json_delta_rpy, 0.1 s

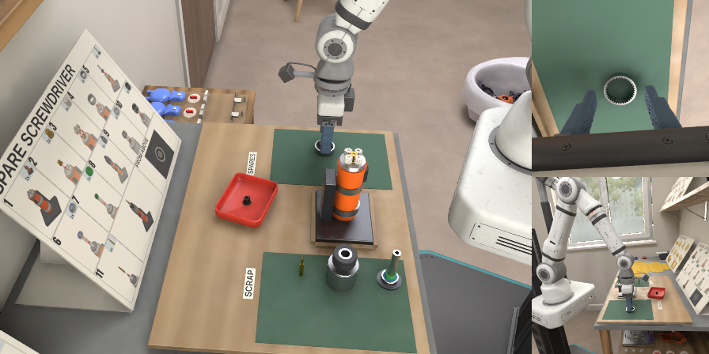R 442 114 52, 0 1 -100, 37 -93 -1, 56. Camera 201 911 734, 31 -65 -70, -90 -43 1

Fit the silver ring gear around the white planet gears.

{"arm": {"position": {"x": 0.1, "y": 0.0, "z": -7.1}}}
